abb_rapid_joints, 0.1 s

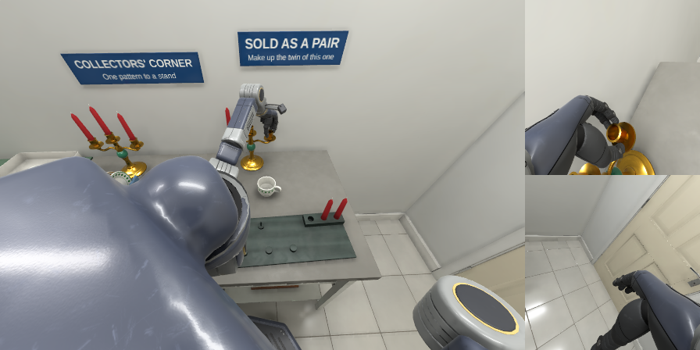R joints -26 72 86 123 -39 -103 -86, 398 -338 192, 0 0 -100, 100 0 0, 96, tips 15 -12 123, 21 106 124, 4 106 125, -13 107 122, -28 104 102. L joints 63 62 -28 55 34 -76 -11, 518 643 185, -1 0 -100, -90 -44 1, 31, tips 15 -24 124, 24 -71 126, 6 -69 125, -10 -43 56, -22 -41 51. Torso joints 621. Base. Head 55 46. Camera 79 68 664, 39 57 -72, 82 -57 0
T_ROB_R: MoveAbsJ [-26.2,72.3,86.1,123.2,-39.1,-103.2,-86.2], vmax, fine, tool0;
T_ROB_R: g_MoveTo 96.0;
T_ROB_R: Set_thumb [14.9,-12.0,123.1];
T_ROB_R: Set_index [21.1,105.6,124.2];
T_ROB_R: Set_middle [3.9,106.3,125.3];
T_ROB_R: Set_ring [-12.5,106.7,121.6];
T_ROB_R: Set_little [-28.2,104.3,102.2];
T_ROB_L: MoveAbsJ [62.9,62.2,-28.4,55.2,34.0,-75.7,-11.5], vmax, fine, tool0;
T_ROB_L: g_MoveTo 30.9;
T_ROB_L: Set_thumb [14.9,-24.1,124.5];
T_ROB_L: Set_index [23.8,-70.7,125.8];
T_ROB_L: Set_middle [5.7,-69.3,125.4];
T_ROB_L: Set_ring [-9.9,-42.7,55.8];
T_ROB_L: Set_little [-21.5,-41.4,51.2];
Set_torso [621.5];
Set_base [0.0,0.0,0.0];
Set_head [55.1,46.1];

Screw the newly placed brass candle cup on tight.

T_ROB_L: MoveAbsJ [59.0,60.3,-30.5,60.0,14.9,-79.2,20.9], vmax, fine, tool0;
T_ROB_L: g_MoveTo 31.0;
T_ROB_L: Set_thumb [15.0,-23.4,124.5];
T_ROB_L: Set_index [23.6,-70.0,125.7];
T_ROB_L: Set_middle [5.7,-69.9,125.4];
T_ROB_L: Set_ring [-9.9,-42.2,59.3];
T_ROB_L: Set_little [-21.5,-40.9,53.7];
